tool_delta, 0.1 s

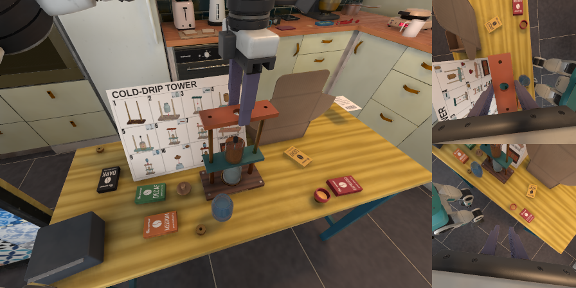R 371 227 142, -15 98 14, 70 0 72, 27. L 52 235 331, 1 100 0, 27 0 -96, 57. Base. Head 8 46. Camera 522, 0 72 69, 100 0 0

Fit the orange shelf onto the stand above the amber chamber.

R500500500 L500500508500500500491 E500500
